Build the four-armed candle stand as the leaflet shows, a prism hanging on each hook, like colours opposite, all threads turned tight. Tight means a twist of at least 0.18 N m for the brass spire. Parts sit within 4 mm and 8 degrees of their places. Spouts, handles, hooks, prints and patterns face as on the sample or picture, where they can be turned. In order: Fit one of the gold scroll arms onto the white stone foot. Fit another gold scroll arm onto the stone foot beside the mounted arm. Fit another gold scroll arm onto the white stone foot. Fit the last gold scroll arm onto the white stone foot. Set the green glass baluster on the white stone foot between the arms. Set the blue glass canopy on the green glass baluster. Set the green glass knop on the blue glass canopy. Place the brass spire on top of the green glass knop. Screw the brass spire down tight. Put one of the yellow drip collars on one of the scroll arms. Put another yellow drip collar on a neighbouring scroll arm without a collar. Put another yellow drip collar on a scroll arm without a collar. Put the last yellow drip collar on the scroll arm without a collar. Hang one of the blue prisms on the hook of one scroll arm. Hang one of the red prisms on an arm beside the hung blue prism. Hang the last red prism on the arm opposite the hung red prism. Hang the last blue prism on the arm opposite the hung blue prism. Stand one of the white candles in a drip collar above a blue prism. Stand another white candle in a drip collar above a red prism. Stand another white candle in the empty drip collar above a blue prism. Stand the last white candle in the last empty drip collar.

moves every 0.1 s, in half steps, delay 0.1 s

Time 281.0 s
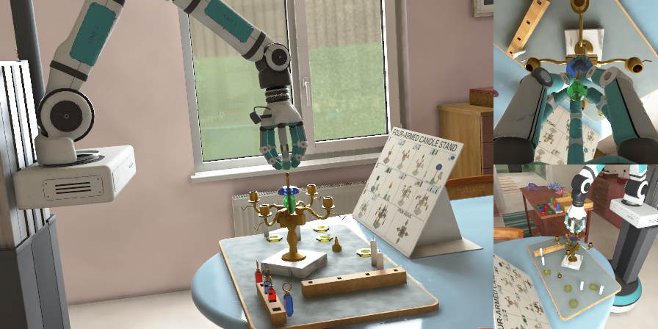C510 R522567622505599488505512599025t500482647i520494646m513518646r488518646l482494647e440445605

R496502501475500494500
R496502503470500493500
R498502502470500493500
R498504500470500493500
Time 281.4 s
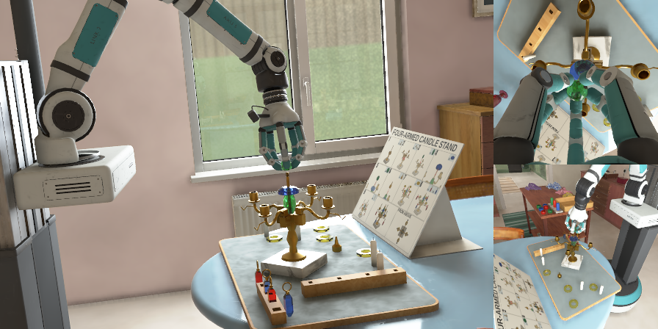C510 R522568623509596473505527596025t500482647i520494646m513518646r488518646l482494647e441446608

R498504500472500492500
R496506501483500495500t500506497r506491495l508504496
R498508498
R497514496
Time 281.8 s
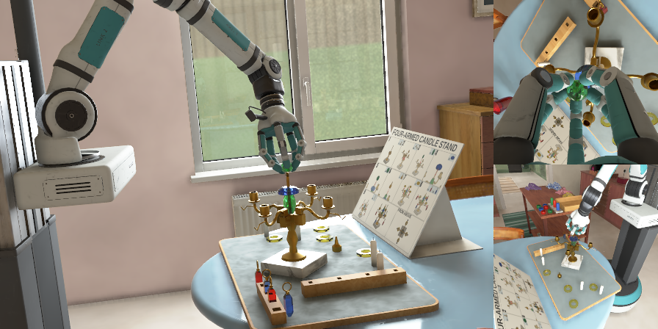C510 R522569623513589456507544590025t500482647i520494646m513518646r488518646l482495647e443449614

R497520496500500500500
R497526496
R497530496
R497534496
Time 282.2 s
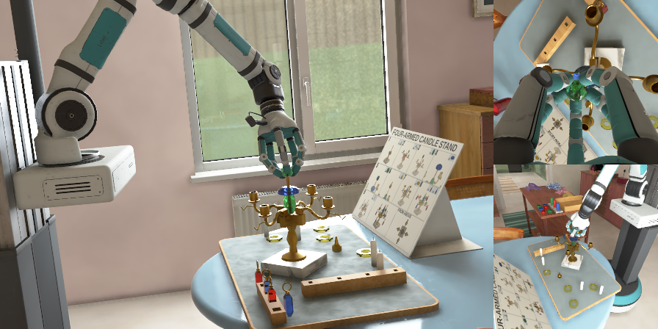C510 R522573623513588455507544589024t500480647i519493646m512517645r488516645l481493647e446451615

R497526496t500509496m496495498r505494497l509505495
R497514496
hold
hold
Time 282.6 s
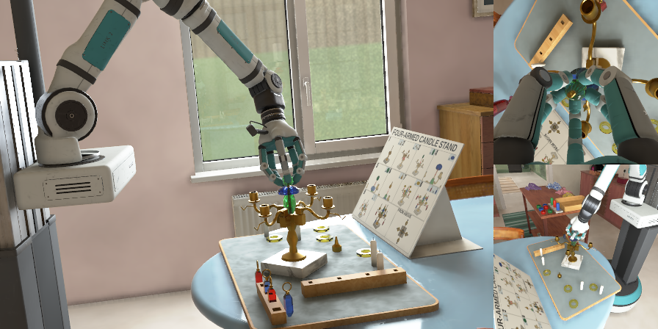C510 R522577623513589456507544590024t500480648i519493646m511516644r487515645l481493647e447452616

R498498498t500505498i496502499m499498500r503498499l505503498
R498496500t500499500i499500500m500499500r501500500l501500500
R498496500i501500500m501500500r500501500l499500500
Rm500501500
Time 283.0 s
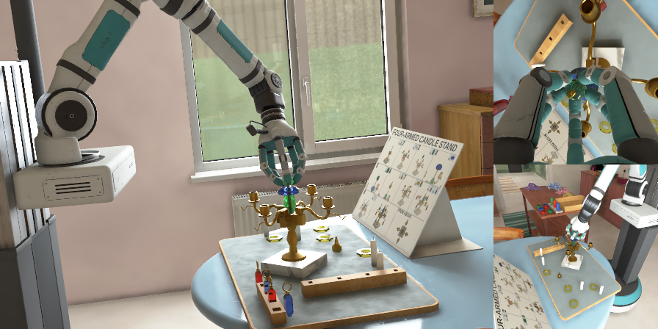C510 R522577623513589456507544590025t500478648i520492647m512516645r487516645l480492648e447452616

Rt500500499i501500499r499501499l499500499
Rt500499499i501500499m501501499l499500499
Rt500495499i505499499m503504500r497504500l496499499
Rt500494499i505499500m506507501r497506501l495499499
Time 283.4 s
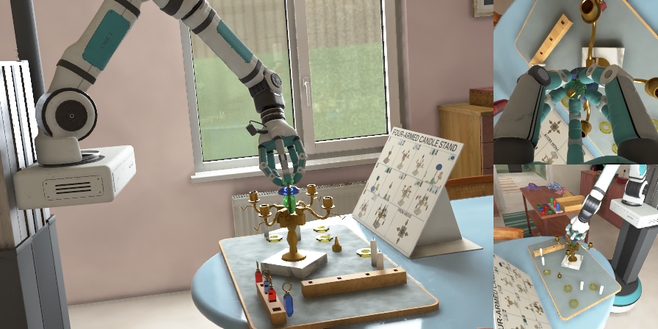C510 R522577623513589455507544589028t500477648i521492646m512517644r486517645l479492648e447452616

Rt500497500i504500501m505506502
R498498498t500502499m502503502r499503501l500501500
R495482505t500506499i497502500m498498501r502498501l505502500
R493460517t500506500i493502500m496495501r504495501l509503500
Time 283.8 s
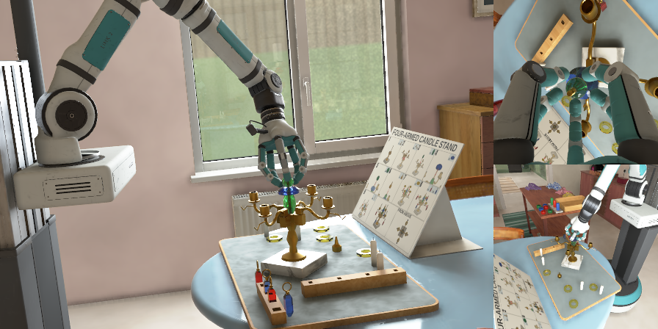C510 R522577623513588455507544589040t500474647i526491647m517524646r483522646l475492647e446452616

R496452523502498502500t500505500i491503500m494492500r506492500l505502500
R504460526507494507500t500505500i495502500m494491500r503496500l505502500
R520476525512490512500t500505500i495502500m497495500r504496500l504501500
R539492526517484518500t500501499i498501499m499499499r501499499l502501499
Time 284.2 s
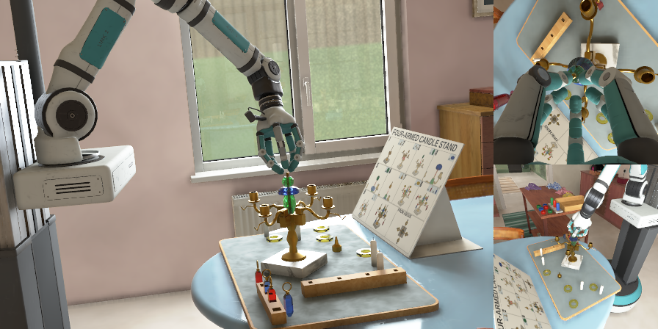C510 R522568629511590459503541591023t500481647i518494647m511516647r488516647l482494647e444450616

R551508528521480519500t500506497i490503495m495493495r507491495l510503495
R559520525523478519500t500501500i499500500m499499500r501498500l501500500
R562528522525478518500t500503499i495502498m497496498r503496498l505502498
R566536522525478518500t500508496i489503494m493491494r506491494l511504494
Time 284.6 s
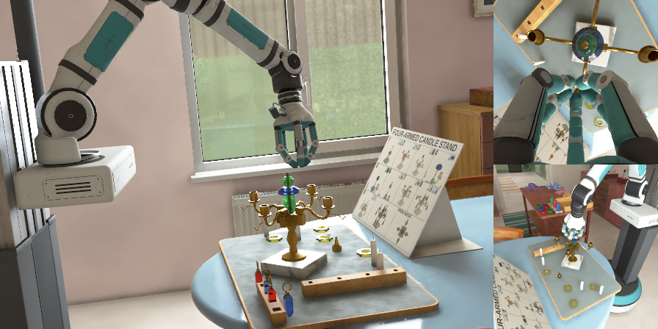C510 R534571635503597475484525595014t500485645i513496645m509512645r492511645l487496645e455458616

R568544519527476516500t500512493i483505489m490486489r510486489l516506489
R570550517527476514500t500497502i505498503m503504503r497504503l494498503
R565558512526478512500t500495503i507498504
R556570507526478512500
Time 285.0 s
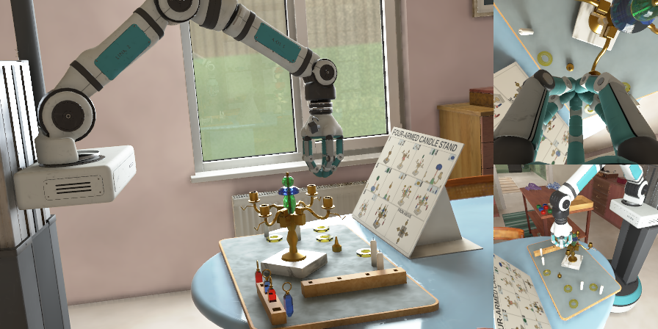C510 R549582640493600494465504594010t500486645i511496644m508510644r493510645l489496644e470474615

R543586503526480510500
R528598499526482508500
R510600498521484507500
R494596501517486505500
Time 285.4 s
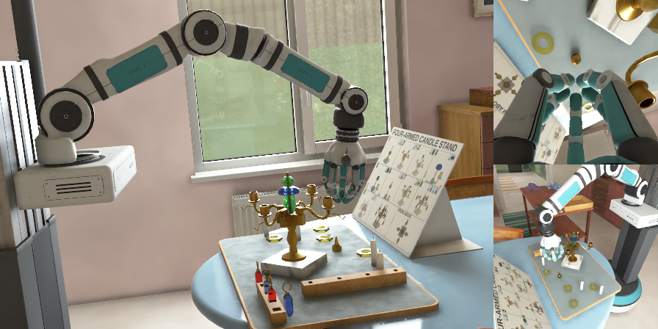C510 R558599642485599509454485587017t500484646i515495646m510513646r491513646l485495647e479489613

R481580509512490502500
R475558518508494501500
R478532516504498499500
R487512506
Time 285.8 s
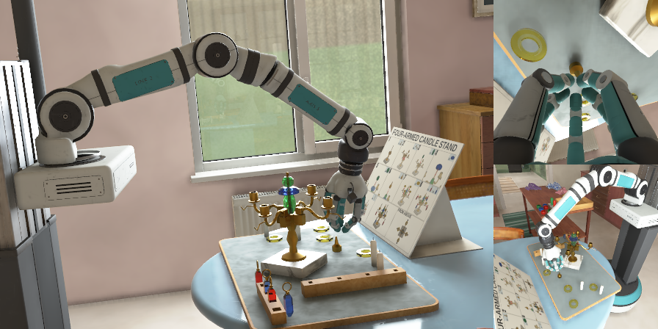C510 R554617645481597517447475581017t500484647i515495646m510513646r491513647l485495647e483500613

hold
hold
R500500498
R498514500
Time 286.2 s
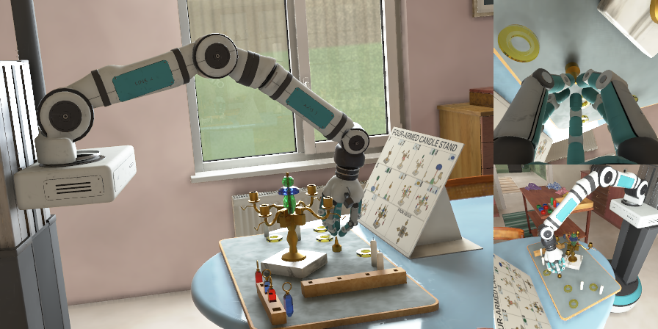C510 R553618645481597518447475581017t500484647i515495646m510513646r491513647l485495647e483500613

R495526505
R493526505
R494520503
R496512499
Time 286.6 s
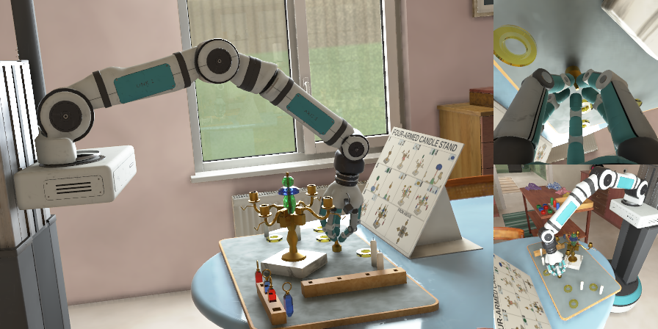C510 R553623647481597518448475581017t500484647i515495646m510513646r491513647l485495647e484503614

R498502498
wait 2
Rt500503500i497501500m498498500r502497500l503501500
Rt500505500i496502500m497496500r503496500l505502500
Rt500505500i495502500r503496500l505502500
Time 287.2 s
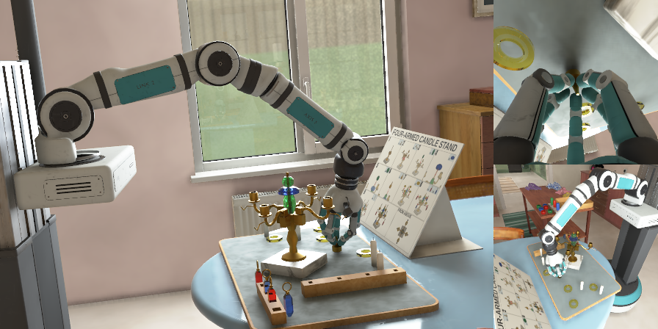C510 R553625647482597518448475581014t500485647i514495647m509513647r491512647l486495647e484504614

Rt500505500i495502500m497496500r503495500l505502500
Rt500505500i495502500m497496500r503495500l506502500
Ri499500500m497495500r504494501l507502501
Rt500500499i500500499m496495501r504494501l508503501
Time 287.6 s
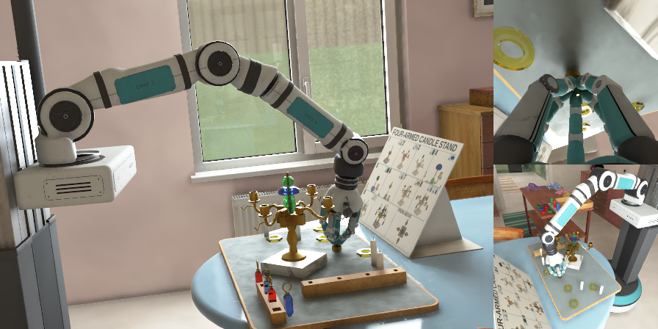C510 R553625647482597518448475581007t500489648i511497648m507510648r494509648l489496648e484504614

Rt500504497i492502496m496494496r504494495l507502495
Rt500508495i487504492m493491491r507490490l511503490
Rt500511494i484505491m491489489r508488488l514505487
R498496498t500508496i488504493m493491492r507490491l512504491
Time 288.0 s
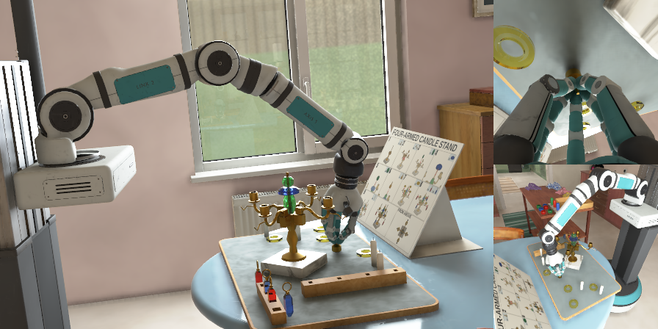C510 R553625647482597518448475581003t500491646i510497647m506508648r495507648l492497649e484504614

R498490498t500506497i490503495m494492495r506491494l510503494
R501478496
R508466489500496500500
R512452474500488498500i490503494
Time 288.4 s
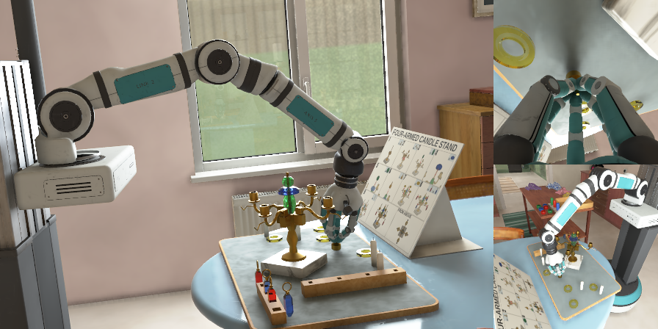C510 R553623647482597518448475581003t500491646i509498647m506509647r494508648l491497648e484502614

R512440460500476498500t500507496i488503493m494491493r508490492l511504493
R504428453500468498500t500508495i487504492l512505492
R490424451500464498500t500509495i486504492m493489492r509488491l513505492
R475420455498464498500
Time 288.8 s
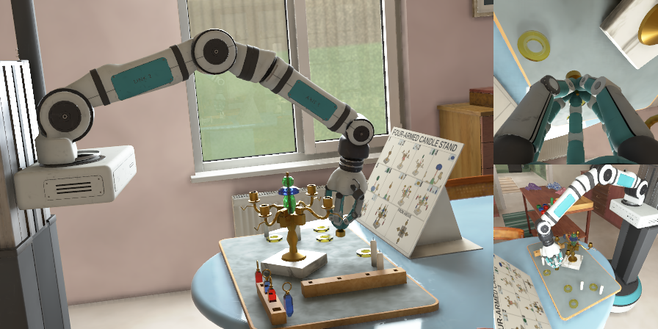C510 R555609638480597514432476570003t500492646i509498647m506509647r495508648l491498647e482492610

R461414462498464498500i486504491r508489492
R453410471500464498500t499509495
R448408478500464500500
R445406483498464502500
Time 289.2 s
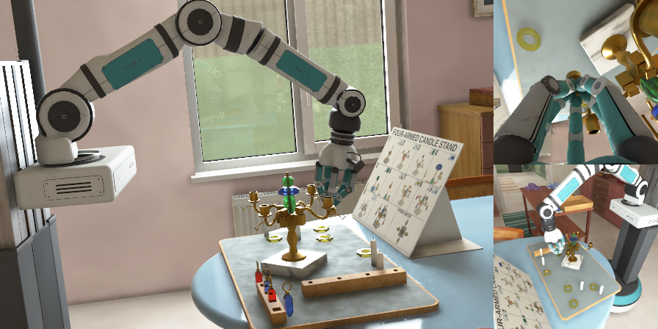C510 R548593631479598508417478552003t500492646i509498647m506509647r494508648l491498648e475478608

R445406485498464502500
R445408485498466502500
R445412483499468504500
R444428481499468504500t499509494i486504491m493490493r508490492l512505492
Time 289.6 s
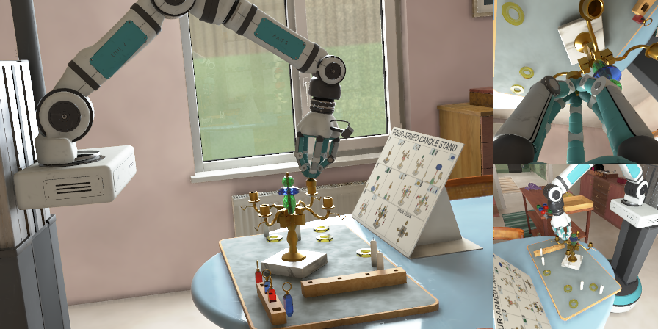C510 R534570627477597500406478525003t500492646i509498647m506509647r494508648l491498648e459459606

R448448480501470504500
R455472483501474504500t499509494
R466494487501478504500t499509495
R478506491500486502500t499509495
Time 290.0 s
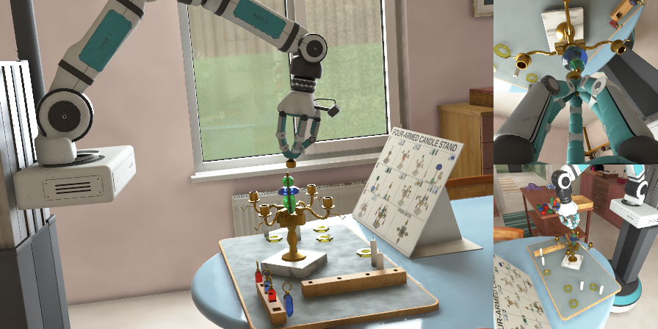C510 R525561623476597496403476507003t500492645i509498646m506509647r494508647l491498647e452453605

Rt499509495l512504493
Rt499509495i485504491
Rt499509495
Rt499509494r509489492
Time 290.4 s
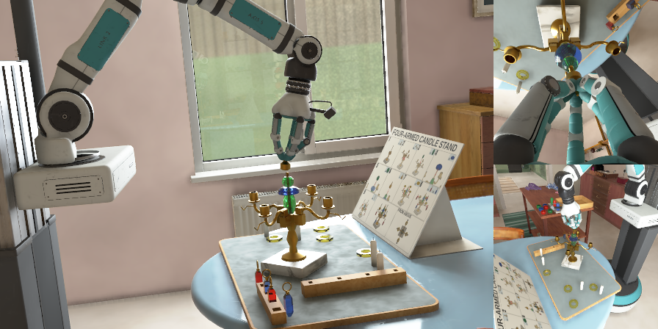C510 R522562623475597495403475500003t500492646i509498646m505509647r494508648l491498648e451452605

R497500496498500498500t499509494i485505490
R497502496495500493500t499509494
R498506498497500492500t499509495r509490493l511505493
R498508498t499509495m493490494
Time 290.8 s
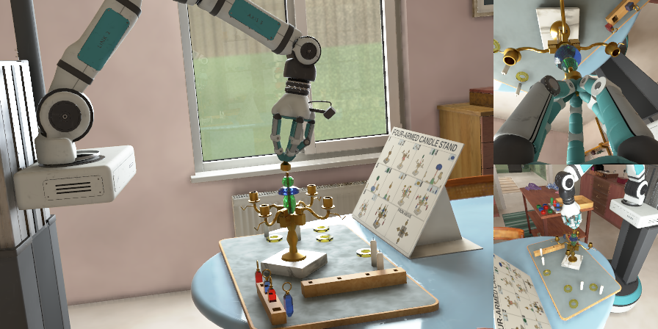C510 R522563622477597493403477501003t500493645i509499646m505509647r494509648l491498648e450452605

R499510496500500498500t498509495r509489492
R499510496t498509495
R500512498t498508495r508489492
R500512498t498508495l512503493
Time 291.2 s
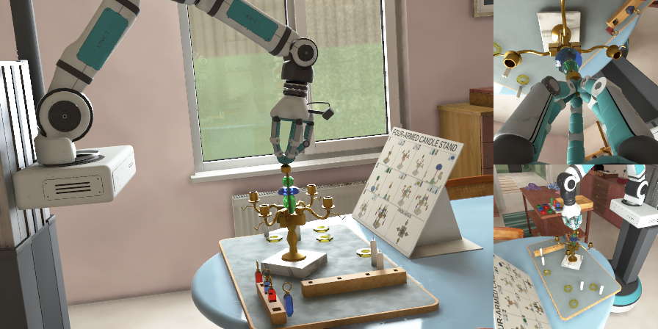C510 R522564622479597492402479501004t500494645i509500646m505510648r494510648l491500647e450452605

Rt498507495
Rt498507495
Rt498507496m494488493l511502494
R500504498500500502500t498507496
R500490498503500508500t498507496
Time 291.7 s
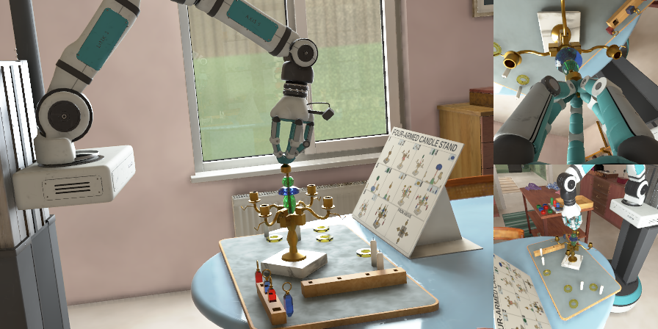C510 R522564622479597492402479501004t500494645i508500646m505510648r494510648l491500647e451452605

R498484498505500507500t498507496m493489493l512503493
R497486496t498508496m492488492r510488492
Rt498508496
Rt498508495m493489492
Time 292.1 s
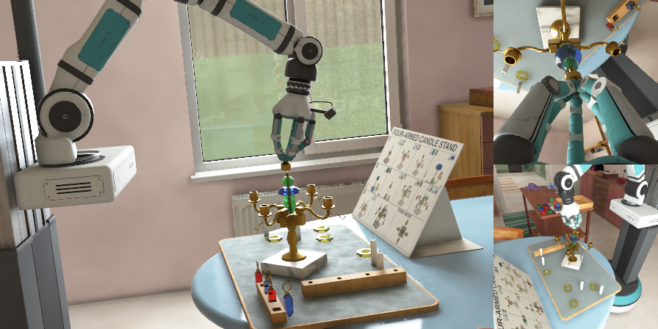C510 R523562622475597494403475500003t500493646i508499646m505510648r494509648l491499648e451452605

Rt498508495r509490493l512504493
R498500498501500496500t498508495
R499504496502500488500t498508495r509490492
R497506496500500486500t498508495r509489492
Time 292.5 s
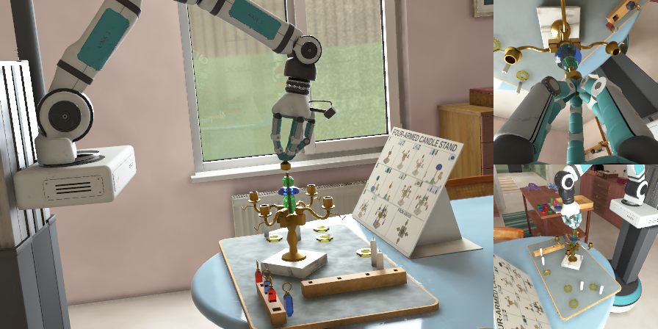C510 R523562622476597494403476500003t500493646i508499646m505510647r494509648l491499648e450452604

R497506496t498508495
R500510498t498508495m493489493l512505492
R500512498t498508495
R498508498t498508495
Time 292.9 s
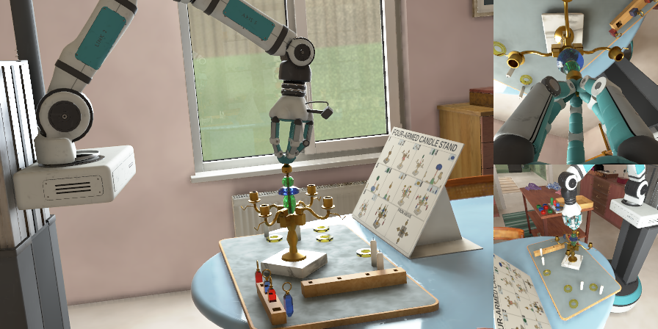C510 R523565622482598494402482500003t500493646i508499646m505510647r494509648l491499648e449451604

Rt498508495
Rt498508495
Rt498508495m492489492r509490492
Rt498508495
Rt498508495
Rt498508496m493490493l512504493
R498500498t498508495
Rt498508495m493489493
Rt498508495m493490493
Rt498508495
Rt498508495
Rt499506497i489504493m495492495r507492495l509503495
Rt500502499i496501498m498497498r502497498l503501498
Rt500499500i500499500m500501500r500501500l499500500
Ri501500500
Rt500499500m500501500r500501500l499500500
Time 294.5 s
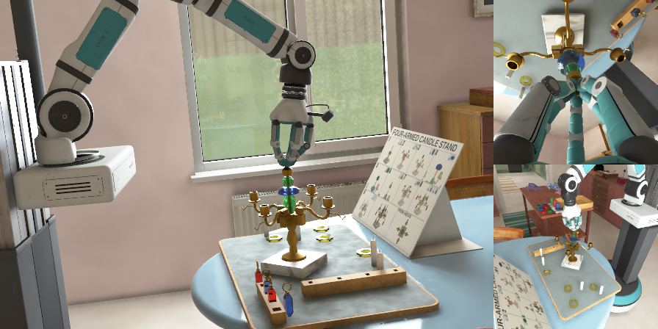C510 R523566622482598494402482500007t500491646i510499647m506511648r493511648l489498648e449451604

Rm501501500r499501500
R495500497t500497499i502499499m502502499r498502499l497499499
Rt500492500i507497499m504505499r495505499l493497499
Rt500486500i511495500m506506499r494507499l491496499
Rt500486501i512494501m507507500r494508500l490495500
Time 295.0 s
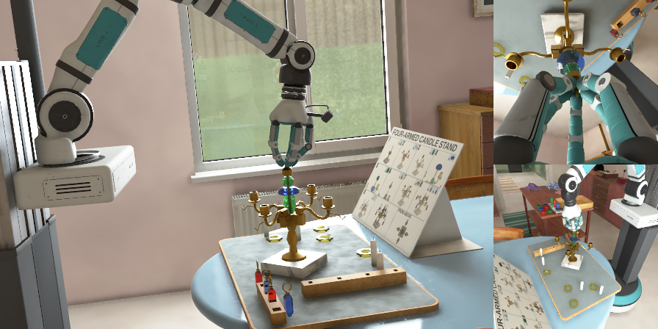C510 R522566622482598494402482500019t500483646i516496645m510515646r490515647l484496647e449451604

Ri509496501m506506500r495507500l491496500
hold
hold
hold
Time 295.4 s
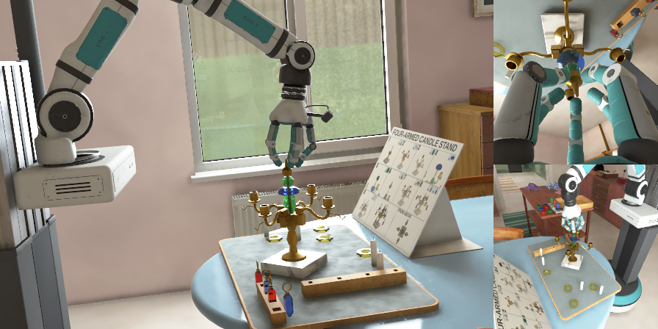C510 R522566622482598494402482500035t500474646i524492646m515521646r485521647l476493647e449451604

R498498498502500498500
R494504499506498485500
R489510498510496472500
R491518497508496476500
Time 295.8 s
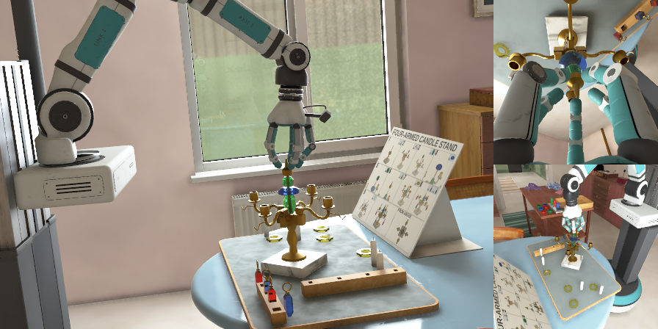C510 R522567622490599497401490499036t500474646i525492647m515521646r485521647l475492647e447449604

R495526497506498485500
R500520498
hold
hold
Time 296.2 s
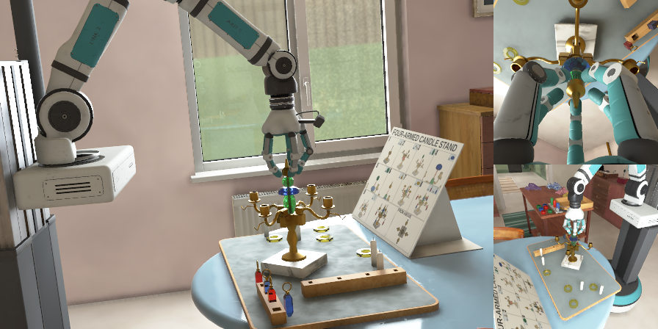C510 R522571622499600500400499497036t500474646i525492647m515521647r485521647l475492647e443447603

hold
hold
R498498498t500501500i498500500m499499500r501498500l502500500
Rt500504500i495501500m497496500r503495500l505501500
R498498498500502500500t500504500
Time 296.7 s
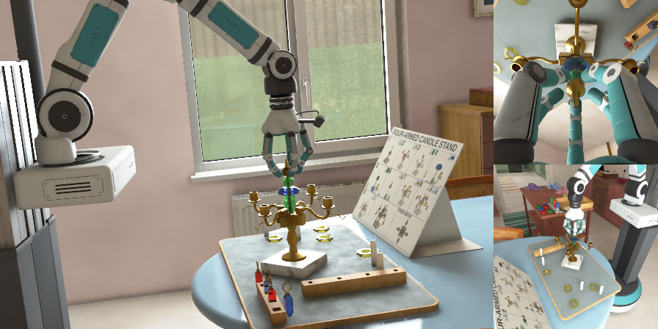C510 R522571622500600500400500497033t500476646i523492647m515520647r486520647l477492647e443447603

R498498498500506500500t500504500i495502500m497496500r504495499l505502500
R498498498500512500500t500504500i495502500m497496500r504495499l505502500
R498498498500524500500t500504500i495502500m497496500r503495500l505502500
R498498498500554500500i500500499m497496500r503496500l505502500
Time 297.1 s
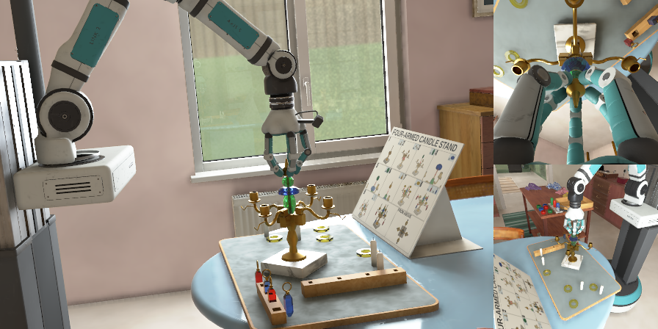C510 R522571622499600500400499505023t500480647i519493647m512516647r489515647l482494647e443447603

R498498498500586500500t500501499i496502498m498498499r501498499l503501499
R498500498500602500500t500506497i490504495m495494495r505493495l508502495
R497502496500604498500t500510495i484506492m492489492r508489492l513504492
R497502496500604498500t500511494i483506491m491488491r509487491l516505490
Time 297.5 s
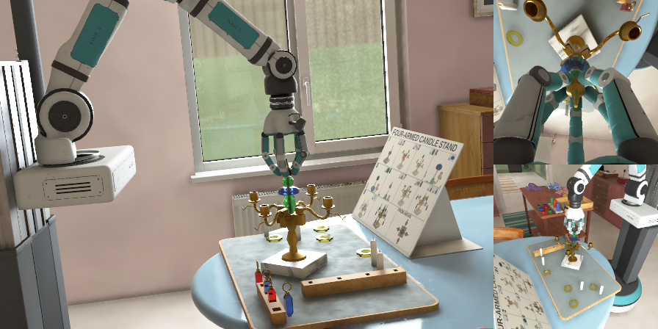C510 R522571622500600500423500564020t500480647i518494647m511514646r490514647l483495647e443447603

R497502496500604500500m491488492
R497502496502604500500l515504491
R496504499502604500500
R496504499500604502500
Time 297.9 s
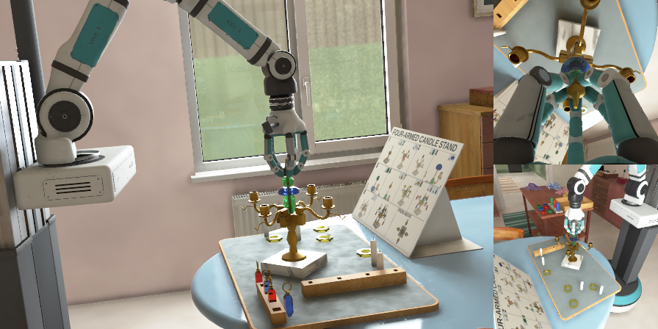C510 R522572622501600500501500600019t500481646i517494647m510514646r490514646l483495646e443447603

R496504499500604502500
R496504499500604500500
R496504499500602500500
R494504499500602500500
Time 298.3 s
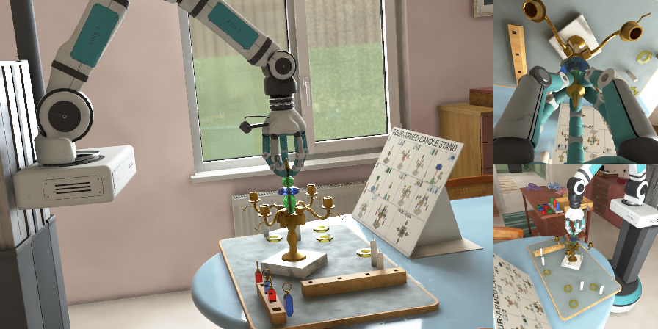C510 R522572622501600500564500577019t500481646i517494647m510514646r490514646l483495646e443447603

R494504499500604502500
R494504499500604502500
R496504499500604500500
R496504499500604500500
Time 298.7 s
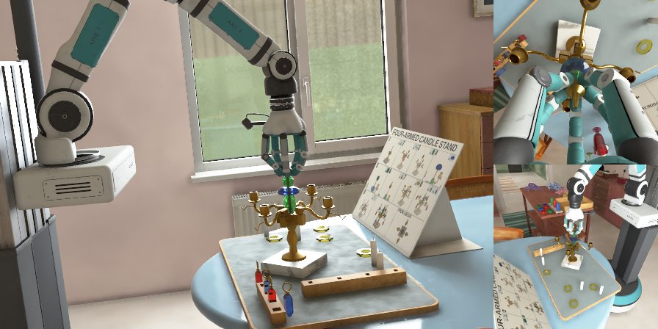C510 R522572622500600500600500509019t500481646i517494647m510514646r490514646l483495646e443447603

R494504501502604500500
R496504501502604500500
R496504501500604500500
R496504501500604502500
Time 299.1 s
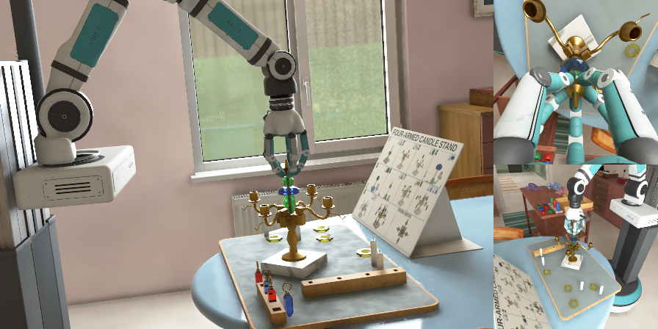C510 R522572622500600500570499429019t500482646i517495647m510514646r490514646l483495646e443447603

R496504501500604500500
R496504501500604500500i485503492m493488493r510487491
R496504501502604500500
R498504500502604500500
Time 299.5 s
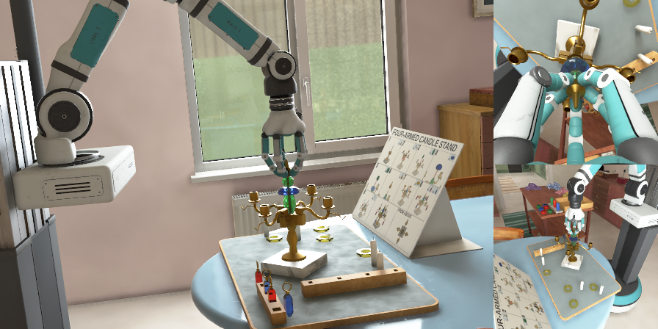C510 R522572622500600500499500400019t500482646i517494647m510514646r490514646l483495646e443447603

R498504500500604500500
R498504500500604500500
R498504500500604500500
R498504500500602500500
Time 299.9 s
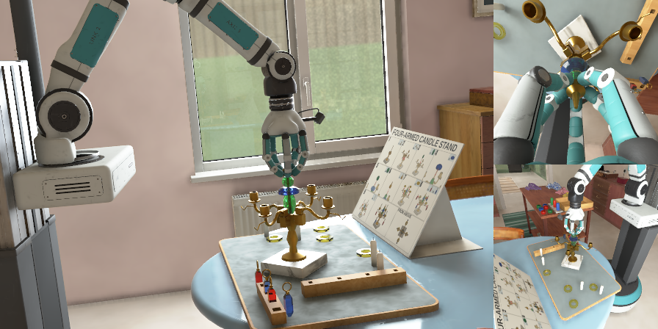C510 R522572622500600500428500431019t500481646i517494647m511514646r491514646l484495646e443447603

R498504500502576500500
R498504498502534500500
hold
hold
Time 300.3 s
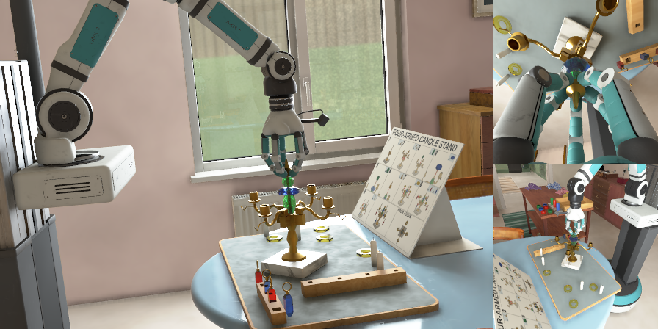C510 R522572622500600500409500459019t500481646i518494647m511514646r491514646l484495646e443447603

R498502500t500507497i489504494m494492495r506490494l510502495
R498500500t500502500i497501499m498498499r502497499l503501499
R500500498500496500500t500499500i500499500m500501500r500501500l499500500
R500500498500494500500
R498500498500488500500t500499499i500500499m500500499r500500499l500500499
R498498498500476500500i501500500m501500500r500500499l499500500
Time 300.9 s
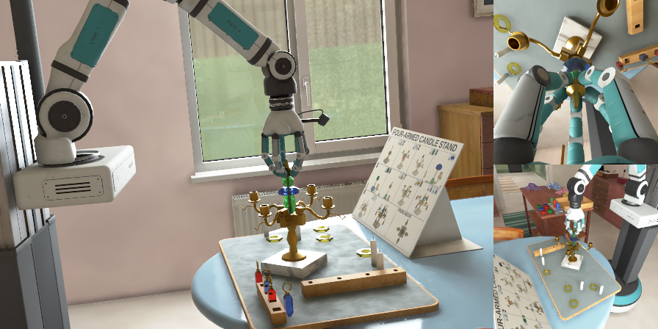C510 R522572622500600500411500455023t500480646i519493647m512516646r490515646l482495646e443447603

R498498498500442500500t500497500i503499500m502502500r498503500l497499500
R498498498502412500500t500497500i503498500m503503500r498503500l496499500
R500498498502398500500t500498500i503498500m502502500l498499500
R500498498500396500500m501502500r499502500l498499500
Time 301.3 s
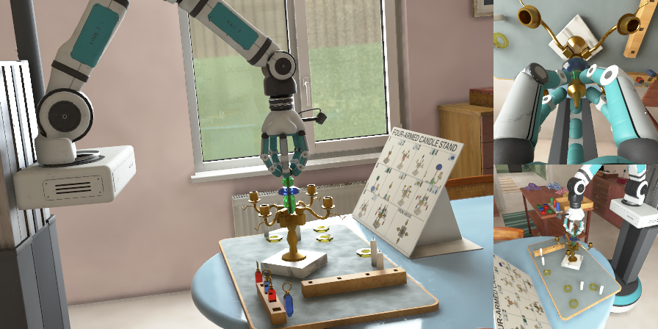C510 R522572622500600500450500414029t500477646i522492647m514518646r488518646l479494646e443447603

R498498498500396500500r498502500l498499500
R498498498500396500500
R498498498500396500500t500499500
R498498498500396500500t500499500m500501500
